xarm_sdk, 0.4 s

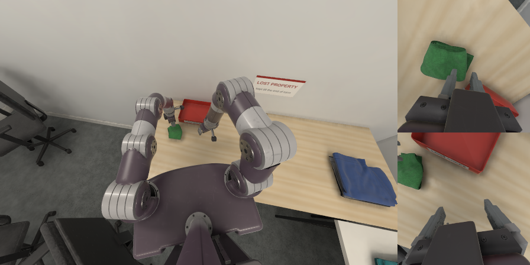R 420 -143 914, 27 2 -96, 24 -97 4, 94. L 570 77 831, 1 0 -100, 100 9 1, 34. Base. Camera 8 -12 1665, 47 -9 -88, -18 -98 0
right.set_servo_cartesian([419.7, -143.3, 914.2, 177.3, -15.3, 14.3])
right.set_gripper_position(850)
left.set_servo_cartesian([570.3, 77.5, 830.8, 179.6, 0.0, 95.2])
left.set_gripper_position(305)
base.move(0.0, 0.0, 0.0)

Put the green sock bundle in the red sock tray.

right.set_servo_cartesian([419.4, -143.4, 914.2, 177.3, -15.3, 14.3])
left.set_servo_cartesian([532.1, 80.8, 837.4, 176.3, 0.2, 89.1])
left.set_gripper_position(414)
base.move(-0.1, 0.2, 0.0)
